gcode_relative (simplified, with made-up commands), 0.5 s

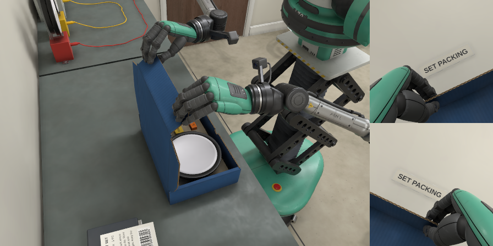R 626 58 280, 79 26 -55, 58 -2 82, 0, tips 15 38 124, 21 51 124, 4 51 125, -13 51 121, -28 49 109. L 630 248 280, 77 -30 -56, -58 2 -81, 0, tips 15 -40 124, 20 -53 125, 4 -54 124, -13 -53 122, -27 -52 109. Base. Camera 797 648 687, -28 -64 -72, -92 40 1

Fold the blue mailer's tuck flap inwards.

T1 G91 G1 X-0.1 Y0.2 Z0.0 A0.2 B0.2 C0.2 S11.0
T1 M100 (thumb) 0.1 -19.8 4.3
T1 M100 (index) 0.9 11.0 1.4
T1 M100 (middle) -0.3 15.0 2.5
T1 M100 (ring) -1.1 14.1 2.2
T1 M100 (little) 0.0 7.5 -0.1
T2 G91 G1 X0.0 Y0.0 Z0.0 A0.0 B0.0 C0.0 S10.7
T2 M100 (thumb) 0.2 19.2 5.1
T2 M100 (index) 0.1 -14.0 3.1
T2 M100 (middle) -0.2 -9.9 1.3
T2 M100 (ring) -0.3 -11.6 1.4
T2 M100 (little) -0.1 -7.5 -0.1
